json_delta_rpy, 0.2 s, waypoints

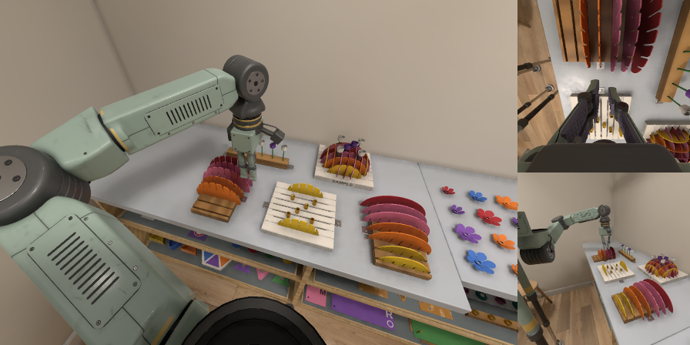R 644 -4 128, 0 -1 -100, 93 -36 0, 15. Base. Camera 238 -5 514, 72 -4 -70, -6 -100 0

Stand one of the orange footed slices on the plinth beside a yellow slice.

{"arm": {"position": {"x": 0.9, "y": 50.0, "z": 0.0}, "rotation": {"roll": 0.3, "pitch": 0.1, "yaw": 0.0}}, "base": {"forward": -0.1, "left": -0.2, "turn_left": 0.0}}
